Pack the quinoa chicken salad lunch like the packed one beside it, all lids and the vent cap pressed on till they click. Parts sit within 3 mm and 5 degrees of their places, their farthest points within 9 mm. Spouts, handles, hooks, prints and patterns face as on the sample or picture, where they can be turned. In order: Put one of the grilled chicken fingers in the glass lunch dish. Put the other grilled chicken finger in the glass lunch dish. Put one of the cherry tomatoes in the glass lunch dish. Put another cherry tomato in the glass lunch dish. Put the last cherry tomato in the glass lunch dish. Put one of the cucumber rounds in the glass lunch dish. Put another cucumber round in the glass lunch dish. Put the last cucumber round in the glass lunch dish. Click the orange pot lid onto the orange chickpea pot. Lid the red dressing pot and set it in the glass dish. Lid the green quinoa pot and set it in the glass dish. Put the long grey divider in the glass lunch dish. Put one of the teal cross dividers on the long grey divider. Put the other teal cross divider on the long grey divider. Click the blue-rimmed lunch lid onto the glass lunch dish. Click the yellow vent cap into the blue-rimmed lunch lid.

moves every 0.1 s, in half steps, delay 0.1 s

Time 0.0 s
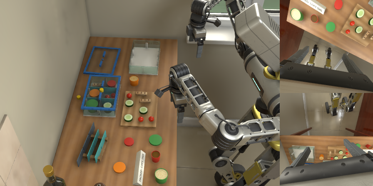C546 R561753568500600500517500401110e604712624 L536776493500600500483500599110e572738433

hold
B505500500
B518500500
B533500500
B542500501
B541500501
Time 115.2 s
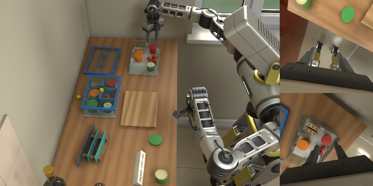C546 R515800648500600499578501563048e584754627 L551795480501600500487500599073e565745409

R500428500 L404554527500496502500
R500452500 L404556529500496502500
R500470500 L406556529e476520553
R500486500 L412552525500496502500
L421544523
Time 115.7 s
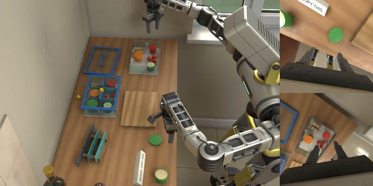C546 R515785648500600499578501563048e582750626 L527810487500600500484500599073e558753421

L443532518
L464520511500498500500
L483508504
hold
hold
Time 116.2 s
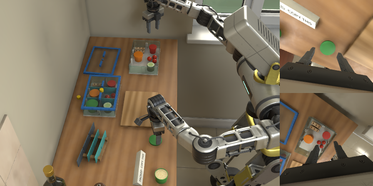C546 R515785648500600499578500563048e581749626 L516816491501600499482501598073e555756431

hold
L497508503500500502500
L495518505
L497530505
L499536504
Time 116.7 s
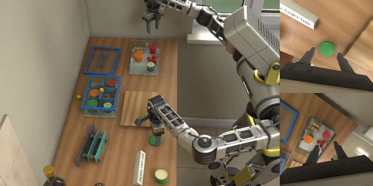C546 R515785648500600499578500563048e581749626 L515818491500600500482500598073e555757431

L499532502
L498522500
L500512500
hold
L500502502
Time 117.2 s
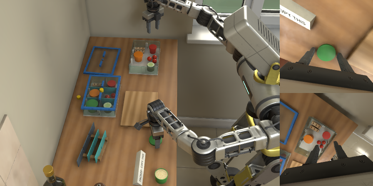C546 R515785648500600499578500563048e581749626 L515825492500600500482500598073e555761432

L500502500502500500472
hold
hold
hold
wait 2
L500488500
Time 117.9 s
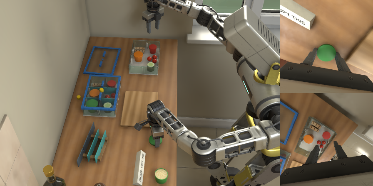C546 R515785648500600499578500563048e581749626 L515825492500600501482499598058e556761432

L501476496
L503462477
L505454452
L507454426e519466434
Re502496501 L511462409498502500500e528474421
